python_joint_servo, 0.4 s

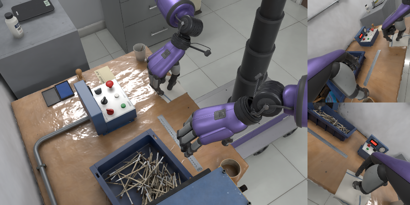R joints 45 24 -90 108 7 -84 90, 578 -41 26, 0 0 -100, 100 -1 0, 9, tips 26 57 217, 33 107 219, 6 76 130, -17 70 115, -37 68 104. L joints 60 67 -88 117 48 -38 30, 631 360 157, 0 0 -100, -82 57 0, 112, tips 26 -13 218, 37 -151 219, 7 -151 219, -22 -152 213, -48 -156 191. Torso joints 640. Camera 1043 774 1129, -27 -55 -79, -87 50 -5
right.servo_j([0.786, 0.415, -1.574, 1.881, 0.119, -1.469, 1.566])
right.gripper.move(0.009)
right.move_thumb(0.026, 0.057, 0.217)
right.move_index(0.033, 0.107, 0.219)
right.move_middle(0.006, 0.076, 0.130)
right.move_ring(-0.017, 0.070, 0.115)
right.move_little(-0.037, 0.068, 0.104)
left.servo_j([1.048, 1.169, -1.538, 2.047, 0.834, -0.667, 0.528])
left.gripper.move(0.112)
left.move_thumb(0.026, -0.013, 0.218)
left.move_index(0.037, -0.151, 0.219)
left.move_middle(0.007, -0.151, 0.219)
left.move_ring(-0.022, -0.152, 0.213)
left.move_little(-0.048, -0.156, 0.191)
torso.move(0.640)

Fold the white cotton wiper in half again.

right.servo_j([0.784, 0.415, -1.575, 1.880, 0.116, -1.469, 1.568])
right.gripper.move(0.000)
right.move_thumb(0.026, 0.055, 0.217)
right.move_index(0.029, 0.109, 0.219)
right.move_middle(0.008, 0.076, 0.129)
right.move_ring(-0.017, 0.071, 0.116)
right.move_little(-0.037, 0.069, 0.104)
left.move_ring(-0.022, -0.153, 0.213)
